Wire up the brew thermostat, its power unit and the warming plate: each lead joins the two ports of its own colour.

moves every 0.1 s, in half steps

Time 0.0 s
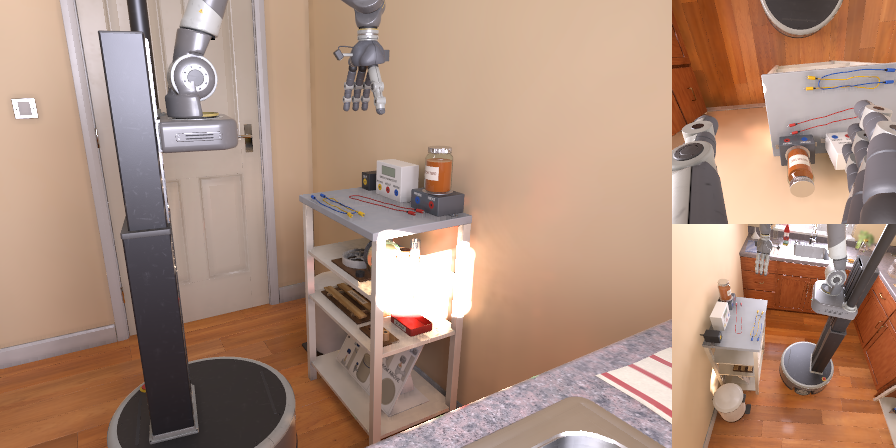C517 R521512593500600500466500594152t500408676i530590678m500590678r470590678e432400586

hold
Ri500503499r500503499
Ri500513494r500513494
Ri500520490r500520490
Ri500527483r500527483
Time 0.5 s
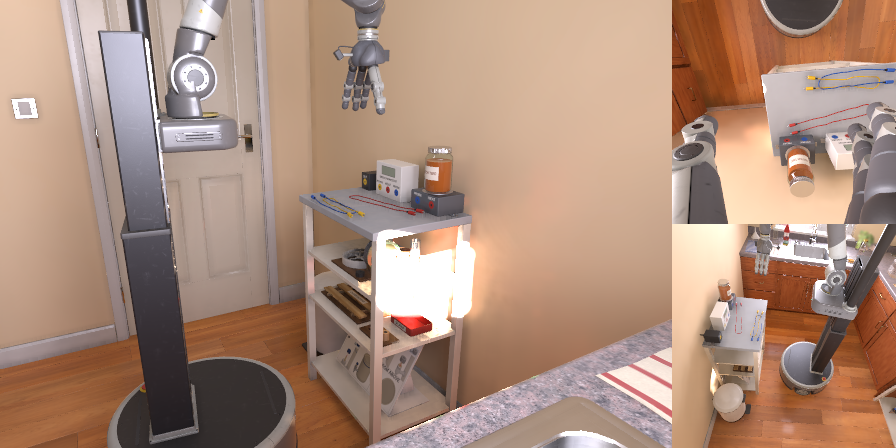C517 R521512593500600500466500594152t500408676i530606671m500590678r470606671e432400586

Ri500521485r500521485
Ri500513490r500513490
Ri500507494r500507494
hold
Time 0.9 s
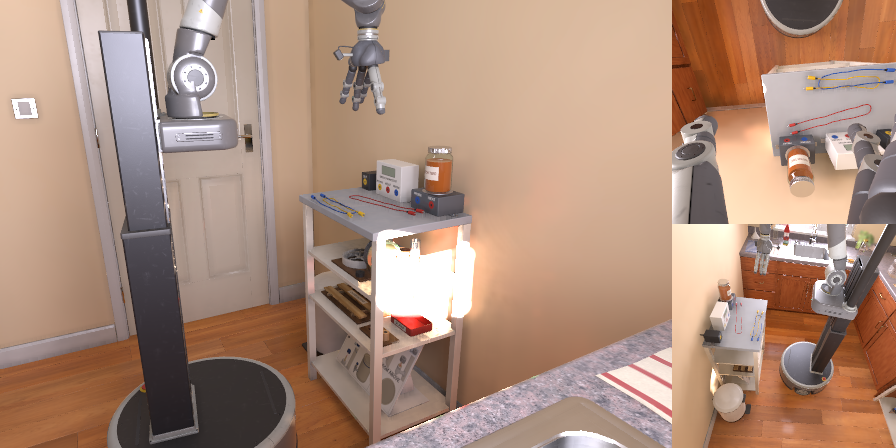C517 R521511593500600500466500594152t500407676i530624658m500590678r470624658e432400586

Rt500501500m500499500
R501512504500506498500t500509500m500491500
R503532509503514496500t500512500m500488500
R503552515503522492500t500511499m500489499
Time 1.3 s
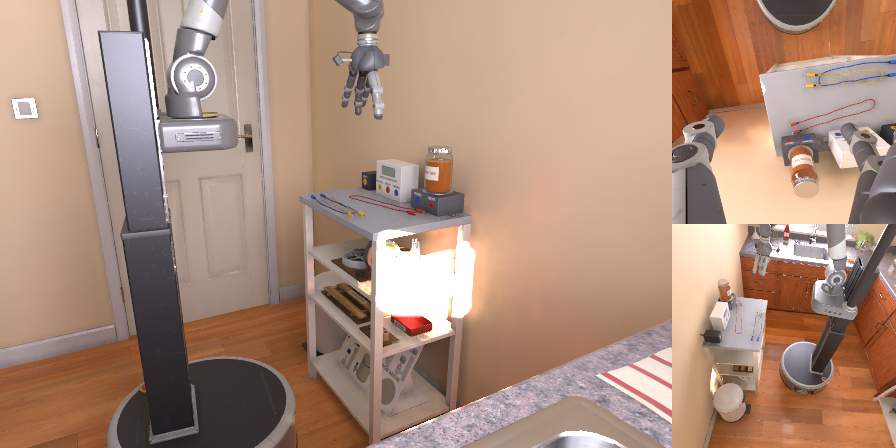C517 R522516594502600501473500596139t500417676i530625657m500579679r470625657e433401586

R503568519504530491500t500509499m500490499
R502574521502534488500t500507500m500489500
R504576521503534486500t500507500m500488500
R505566519502530488500t500507500m500488500
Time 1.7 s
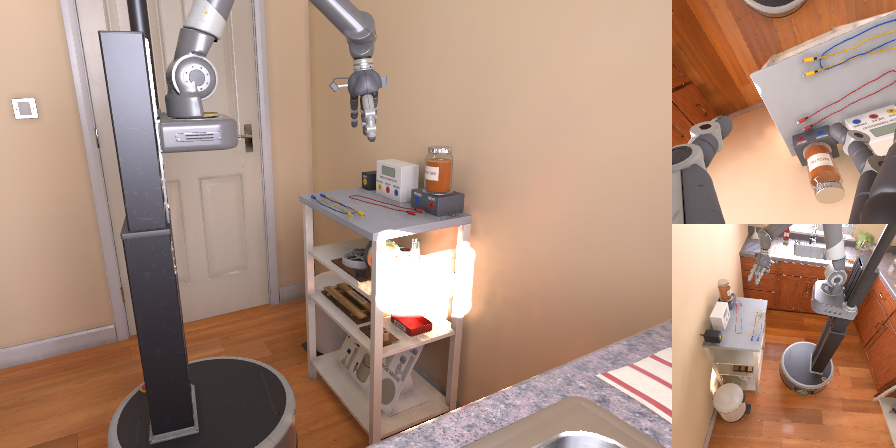C517 R523532599510599501498499600116t500426676i530625657m500565678r470625657e437403590

R503552515502524490500t500507500m500488500
R501532508501514494500t500508500m500488500
R499512504t500508499m500488500
Rt500509500m500488497
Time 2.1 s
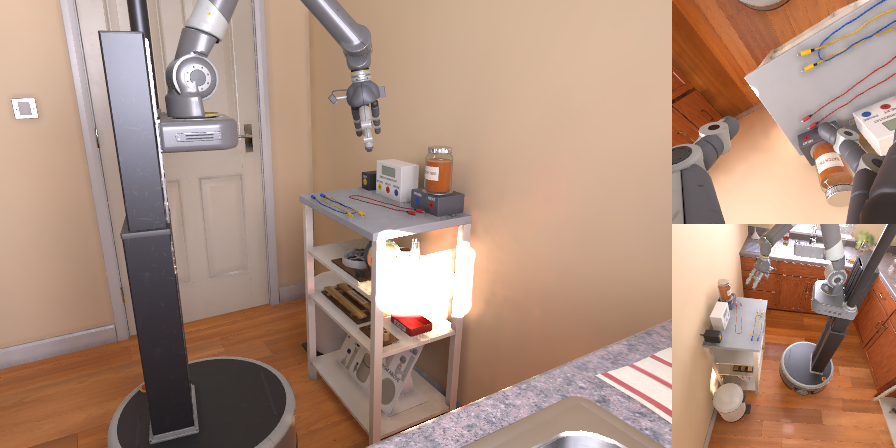C517 R523538600514599500507499600092t500435676i530625657m500551678r470625657e440404593

Rt500509500m500488491
Rt500510500m500487485
Rt500510500m500488486
Rt500510500m500489491
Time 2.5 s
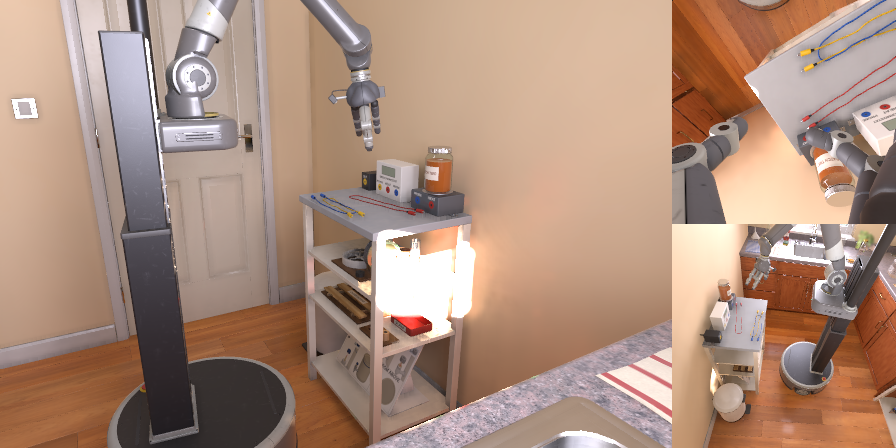C517 R523538601514599501507498600065t500445676i530625657m500533662r470625657e439404593

Rt500511494m500490496
Rt500512489m500489499
Rt500512485m500495500
Rt500513487m500495500
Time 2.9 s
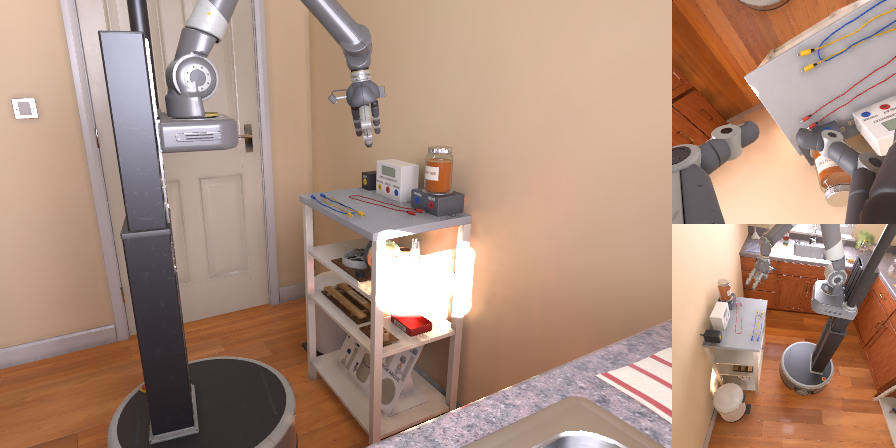C517 R523538601514599501507498600038t500461664i530625657m500523660r470625657e439404593

Rt500510492m500496500
Rt500507496
Rt500505499
Rt500505500
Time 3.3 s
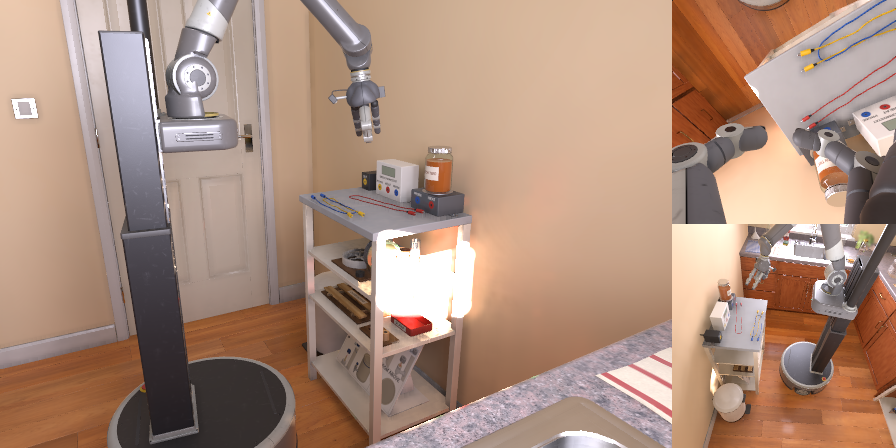C517 R523538601514599501507498600026t500471657i530625657m500520660r470625657e439404593

Rt500506501
Rt500505500
Rt500505500
R502510500498506500500t500501499i500499501m500498499r500499501
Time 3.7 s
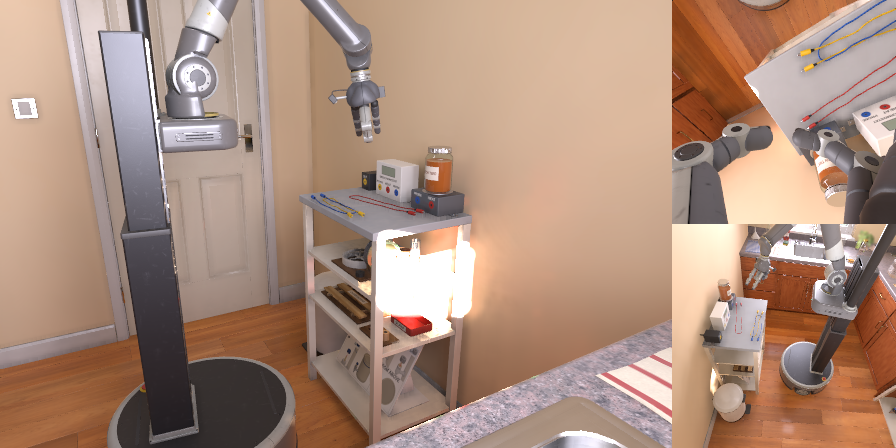C517 R523538600514599500507499600020t500476658i530625657m500519660r470625657e439404593

R507524505498512502500t500501500i500500501m500500501r500500501
R511534508495516503500t500501500m500497499
R511536508495516505500t500502500m500501500
R511536508495516503500t500502500
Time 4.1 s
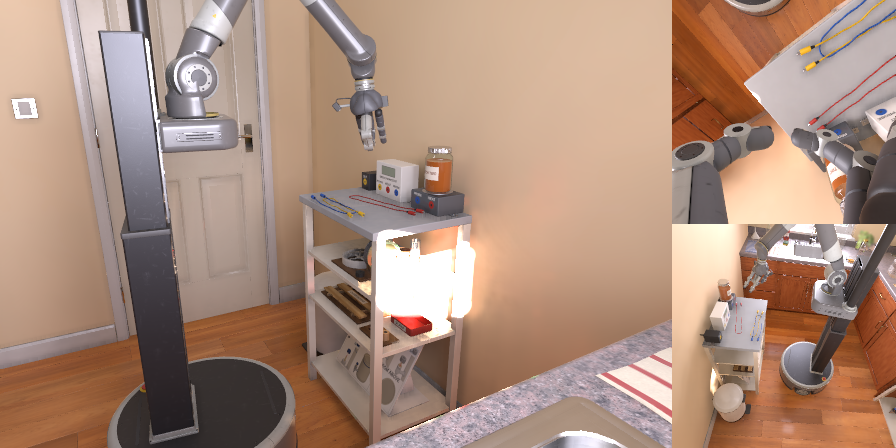C517 R525545602511599496519502598018t500477658i530624658m500518660r470624658e445408599

R509536508495516503500i500501499r500501499
R509536508495516503500
R511536508495518503500
R511534508495518505500e526532537
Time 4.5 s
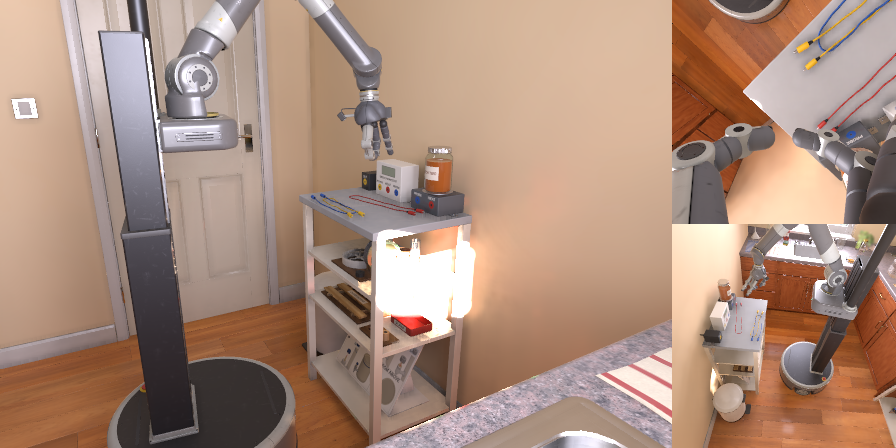C517 R527552603508599491530506595018t500478658i530623658m500520660r470623658e451414605

R511534508495516505500e526534535
R511536508495516503500e527534531
R511536506497516504500e528534527
R509536506497516506500e528536525
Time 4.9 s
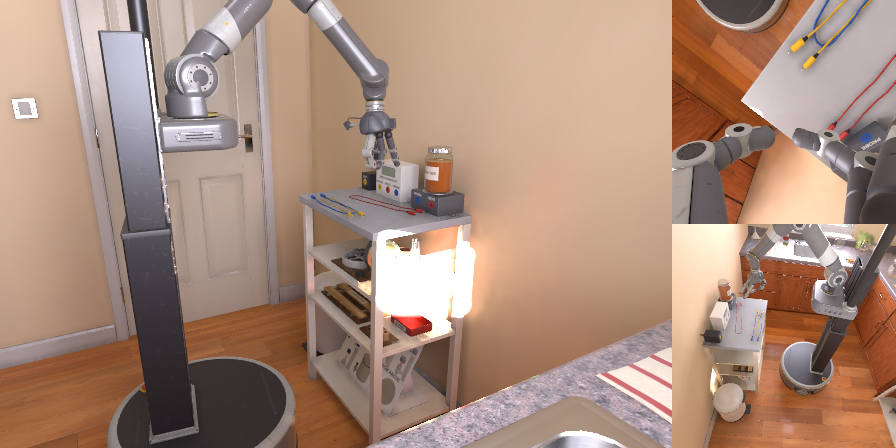C517 R530561605502599487543511589018t500478658i530623658m500520660r470623658e457422613

R511536508497518506500
R511536508497518506500
R511534506497516504500
R511534506497516504500
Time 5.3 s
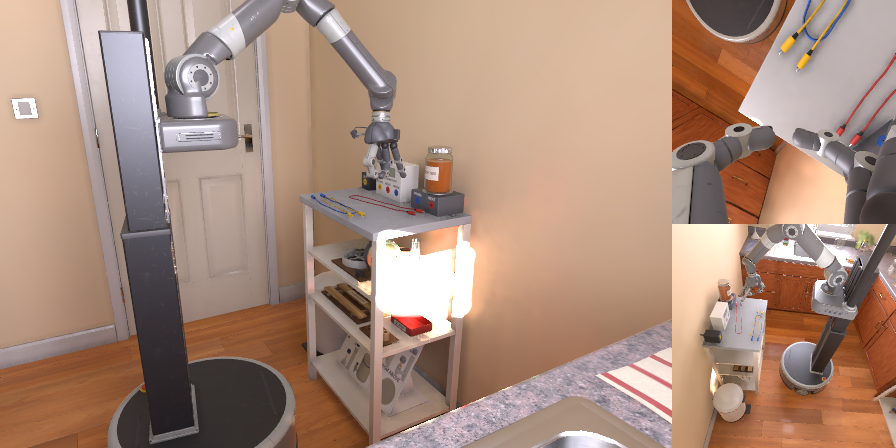C517 R532568607496599485553515583018t500478658i530623658m500520660r470623658e464431618

R511534508497516506500
R511536508497516506500
R511536506499518506500
R509536506499518506500
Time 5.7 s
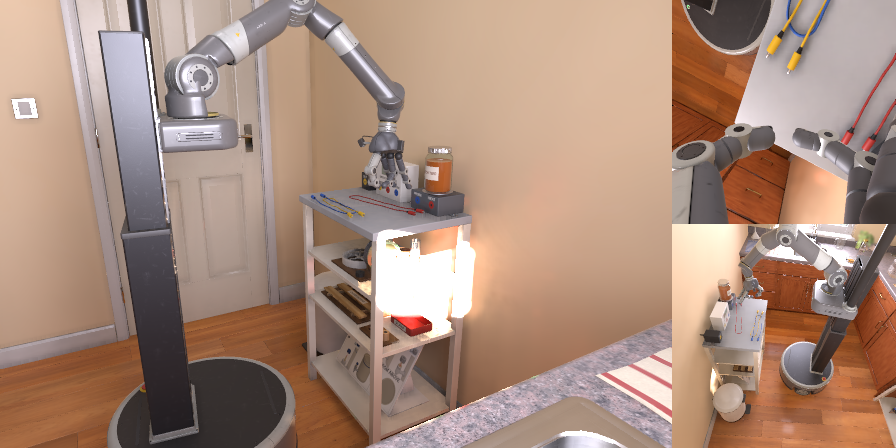C517 R534576608490598483563519575018t500478658i530623658m500520660r470623658e469440621

R509536506499516506500
R509534506499514504500
R509532506499514504500
R506530503500510502500
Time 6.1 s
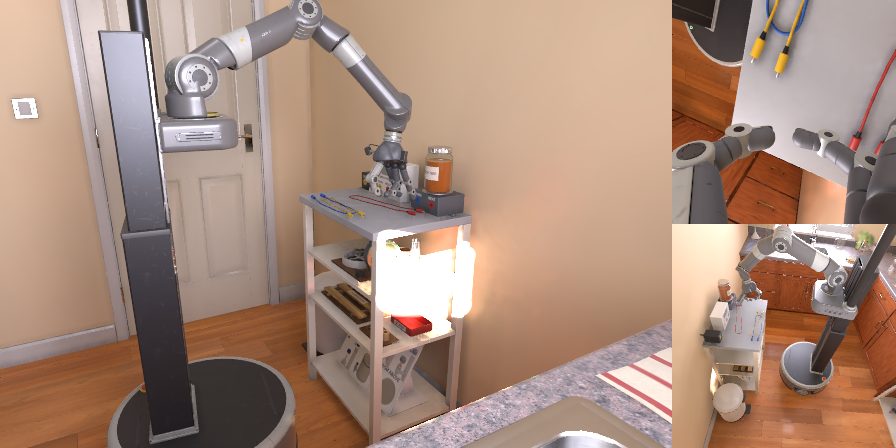C517 R536585610483597484571523566018t500478658i530623658m500520660r470623658e475449622

R506528503500506502500
R504524503500504502500
R502524500500504500500
R500522500
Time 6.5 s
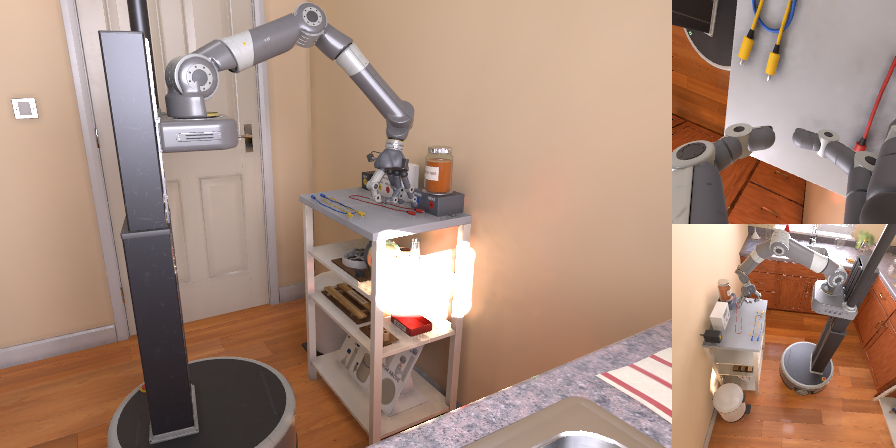C517 R536590610482597484573524564018t500478658i530623658m500520660r470623658e477454622

R500520500
R500514500
hold
hold
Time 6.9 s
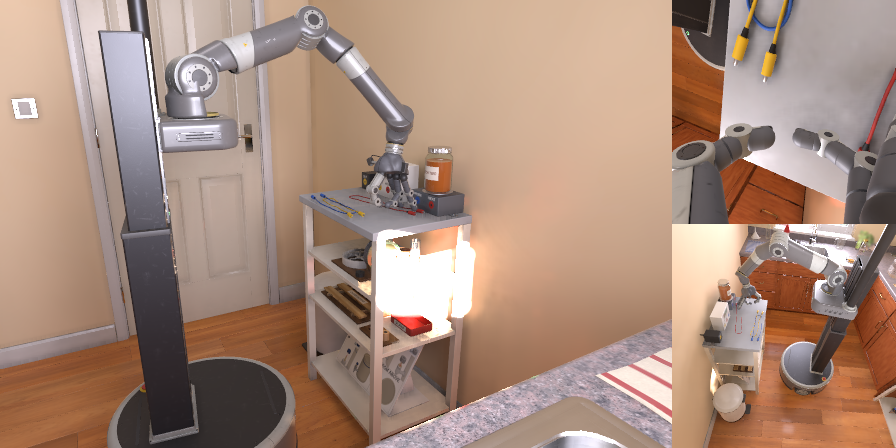C517 R536593610482597484573524564018t500478658i530623658m500520660r470623658e478456622

hold
R500502500
R500506500
R500508500
R500508500
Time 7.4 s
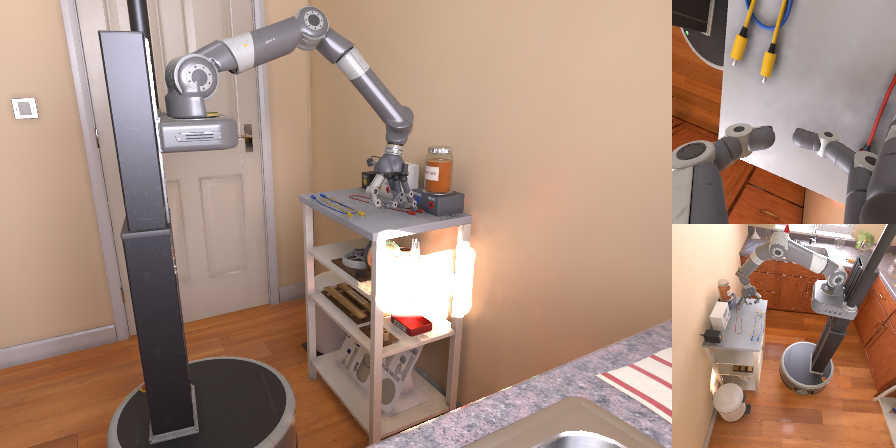C517 R536593610482597484573524564018t500478658i530623658m500520660r470623658e478457622

R500510500
R500510500
R500508500
R500510500
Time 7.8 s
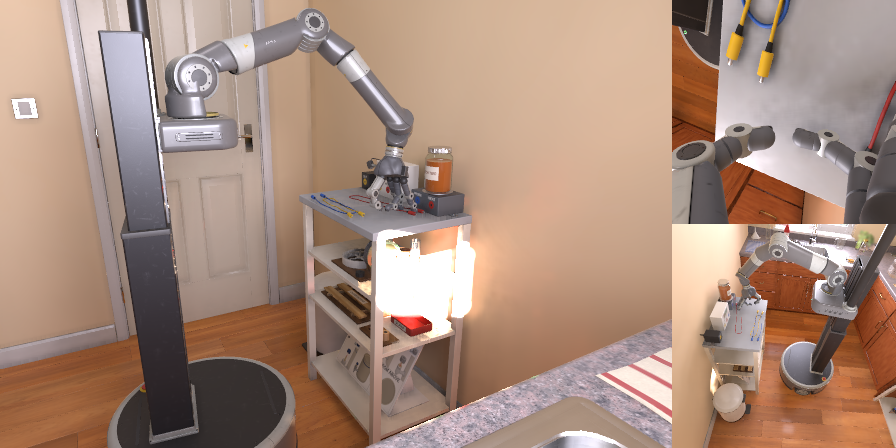C517 R537595610482597484573524564018t500478658i530623658m500520660r470623658e479458622

R500512500i500502498r500502498
R500500500
Ri500502498
Ri500499500r500502497
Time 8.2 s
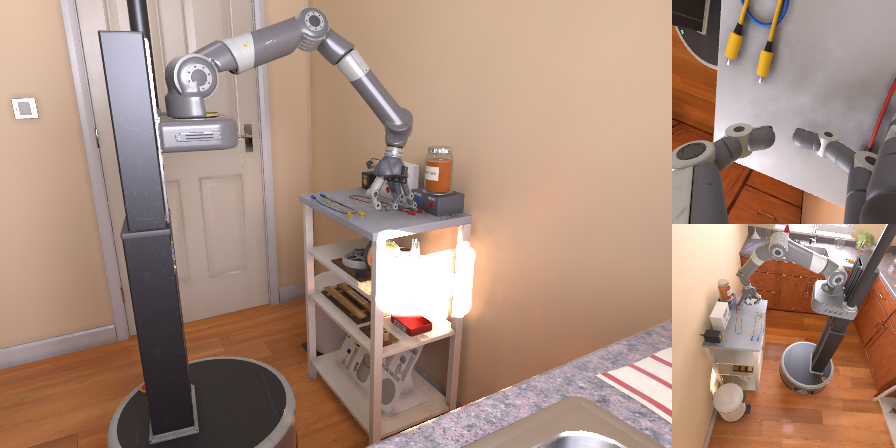C517 R537596610483597485573523564018t500478658i530623658m500520660r470623658e479458622

Ri500503498
hold
hold
Ri500503497r500504496
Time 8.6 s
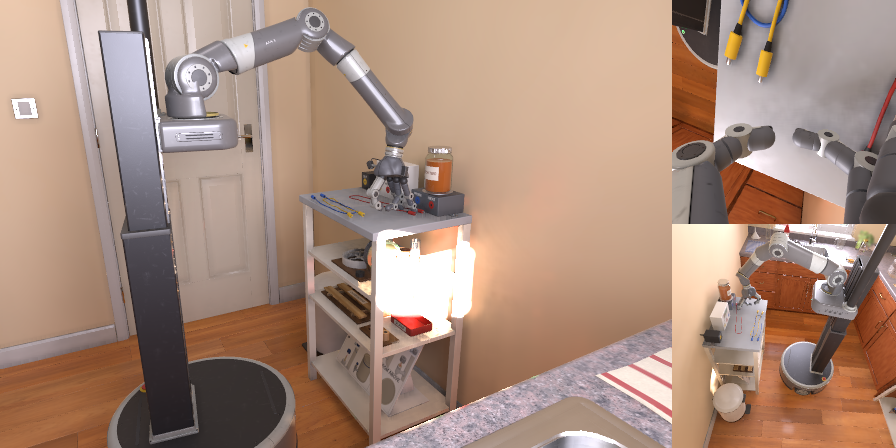C517 R537596610483597485573523564018t500478658i530624658m500520660r470622659e479458622

Ri500504496
hold
R496500499r500505495
R491500494i500503496
R482500487i500502498r500505495
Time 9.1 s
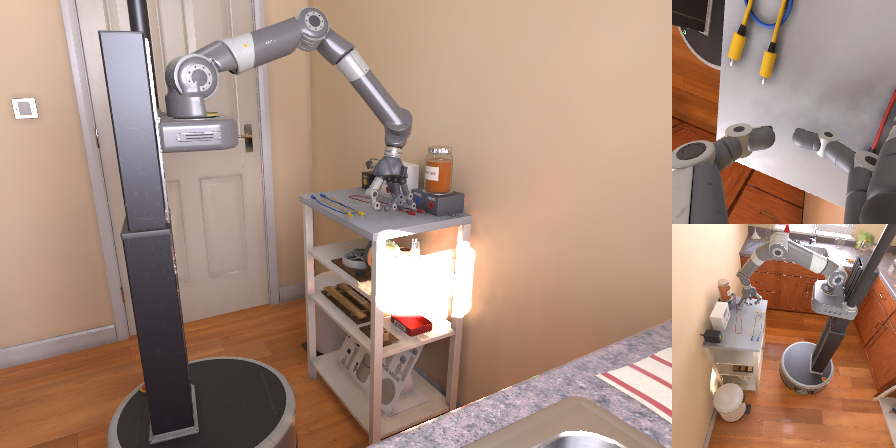C517 R536595609483597485573523564018t500478658i530625657m500520660r470624657e479457622

R474500477i500499501r500505494
R467500472498500502500i500499501r500504495
R465500469r500504495
R463500469497500504500i500499501r500505494
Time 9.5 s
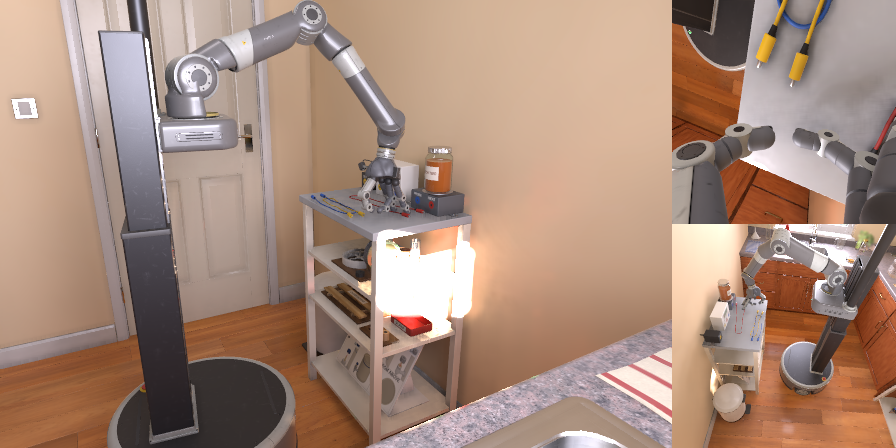C517 R528595603482597484573524564018t500478658i530624657m500520660r470625657e478453621

R463500469r500506493
R465502469r500504494
R469502472i500498500r500505494
R475496479i500498500r500505493
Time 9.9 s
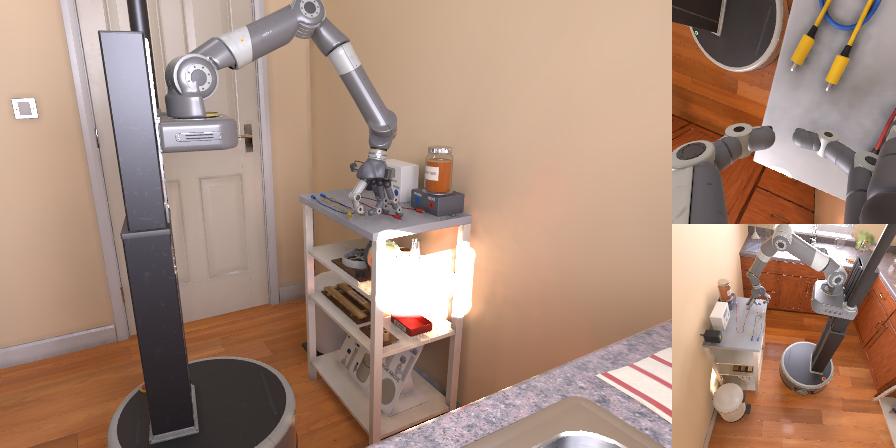C517 R521595597482597484573524564018t500478658i530624658m500520660r470626656e477449618

R488476490498498502500i500497501r500506492
R504454501500494500500i500496502r500503497
R531442522507484493500i500505495r500501499
R554444536514472488500i500510491
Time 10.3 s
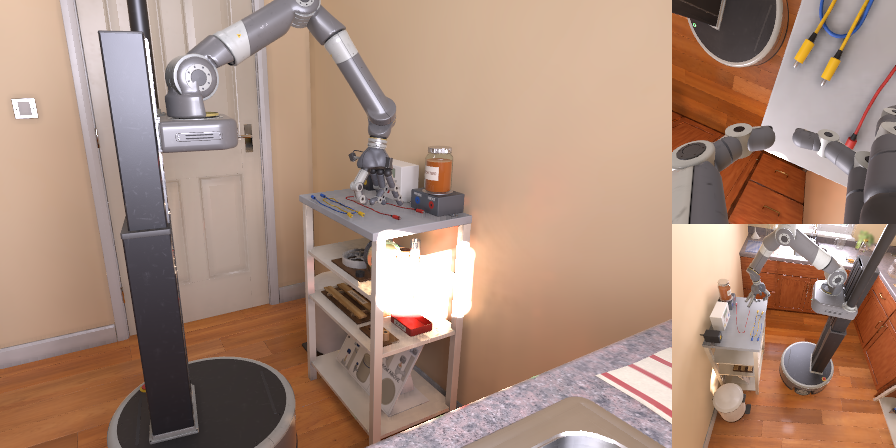C517 R525585599487598486568519571018t500478658i530617664m500520660r470625656e473441616

R571466545519462485500r500500499e497474469
R578488551523458484500r500501499e513492462
R567504545523462486500i500505496
R551508534518472489500
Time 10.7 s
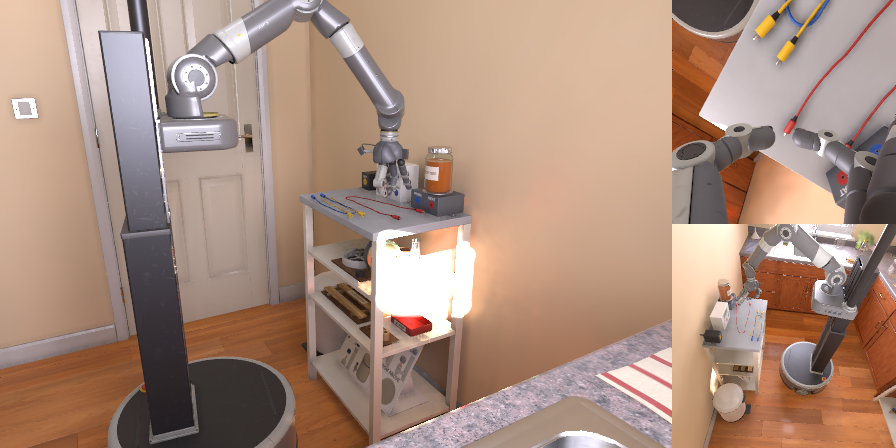C517 R540583610499600500545501589018t500478658i530624657m500520660r470623658e475439608

R527506517511486494500i500501499
R509502506r500502498
hold
hold
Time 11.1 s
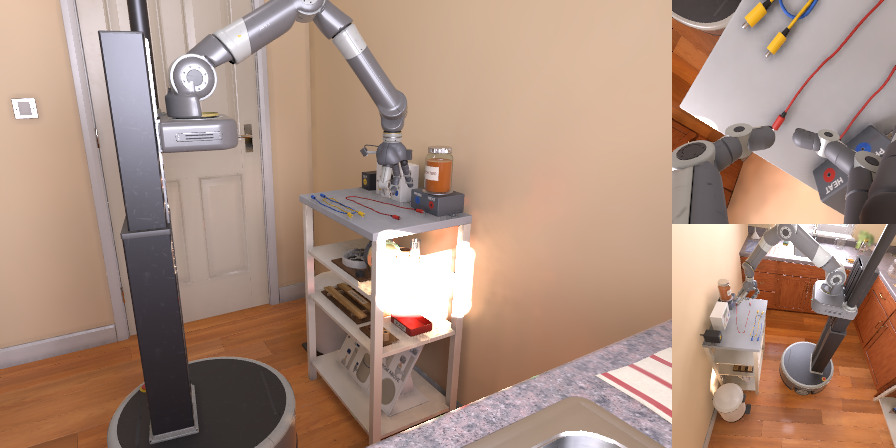C517 R542583611501600503542497591018t500478658i530625657m500520660r470623658e477440605

R502520500500492500500t500497500m500503500
R506540501500484500500
R506556501500482498500
R506560499500482498500
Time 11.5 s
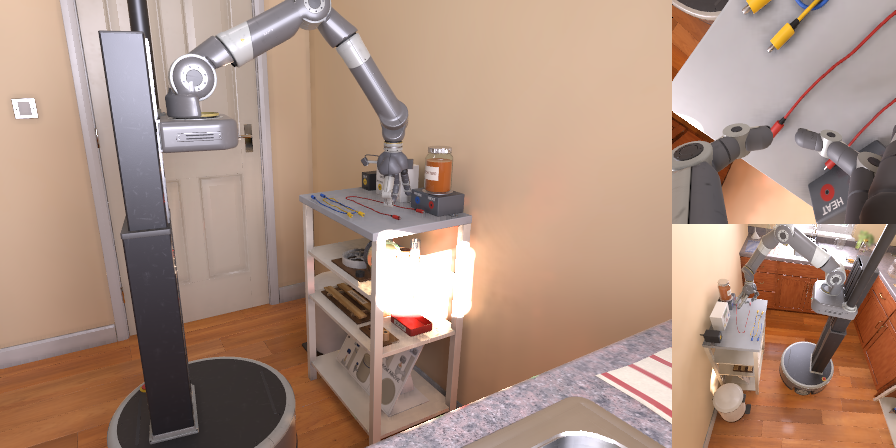C517 R543593611500600503531497595023t500476658i530625657m500522660r470623659e481445604

R502552498500488498500
R500538500502494500500
R502518500
hold
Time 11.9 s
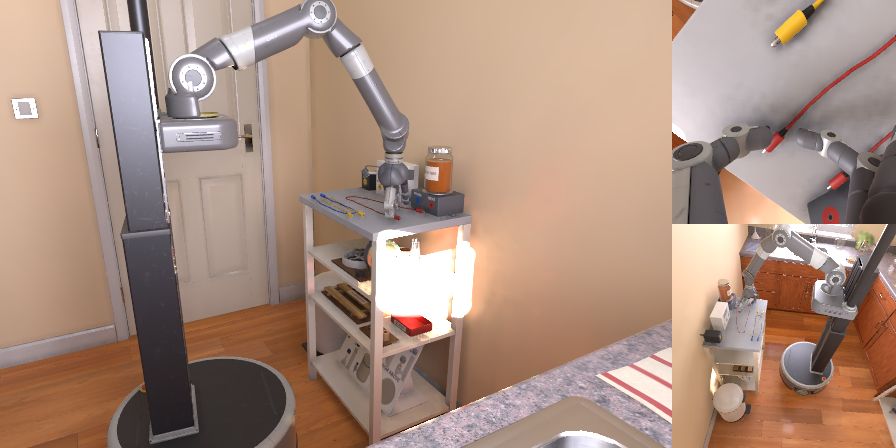C517 R544600611500600504527496596024t500475658i530625657m500522660r470623659e485451603

hold
R498500500
hold
R500504500
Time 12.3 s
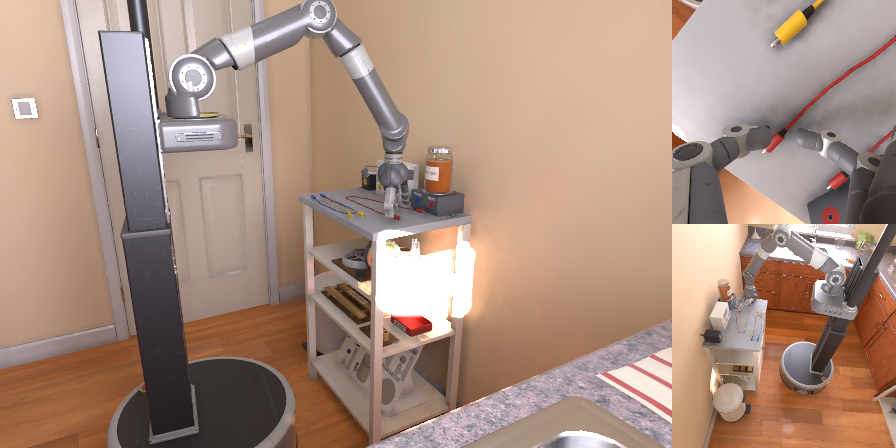C517 R544600611500600504527496596024t500475658i530625657m500522660r470623659e485451603

R500506500
R500508500
R500510500
R498510500
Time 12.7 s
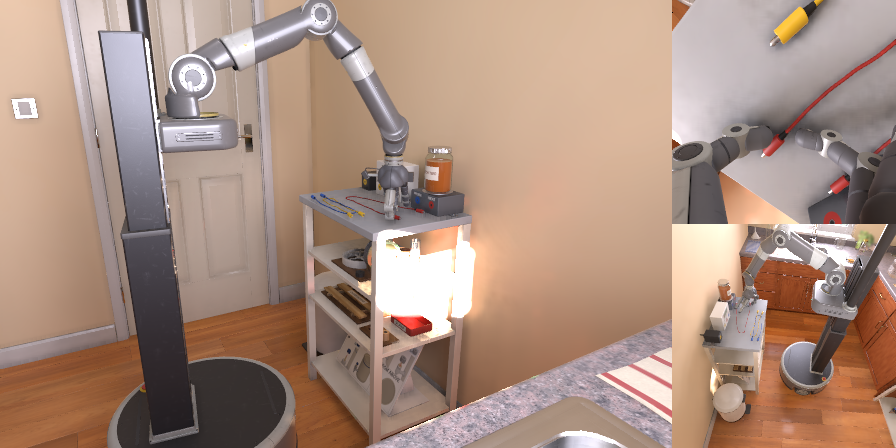C517 R544602611500600504527496596024t500475658i530625657m500522660r470623659e485452603

R498510500
R500510500
R500500500
Rt500499502
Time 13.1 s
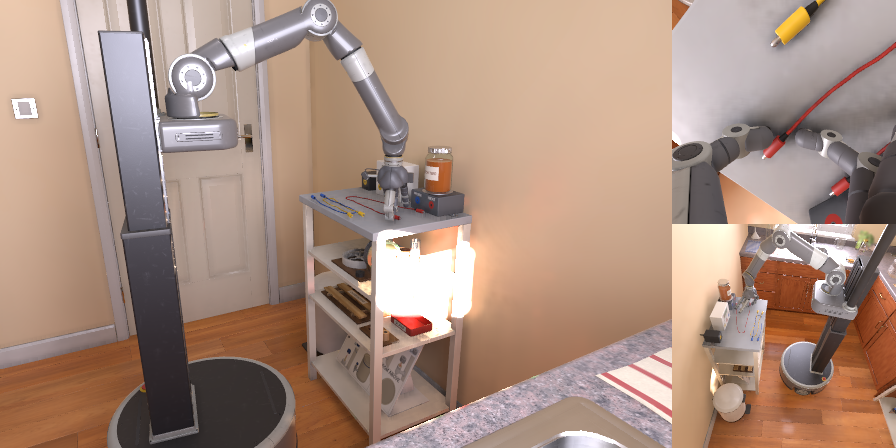C517 R544602611500600504527496596023t500476657i530625657m500522660r470623659e486453603

hold
hold
hold
hold
R502502500500500498500t500499501
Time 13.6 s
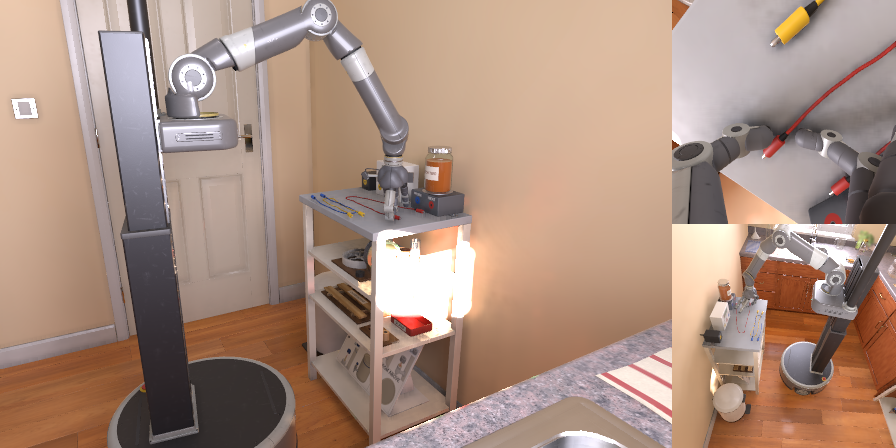C517 R544602611500600504527496596023t500476658i530625657m500522660r470623659e486453603

R504502501t500504500m500496500r500502498
R504502501t500505500m500495500
hold
R502502500m500495500
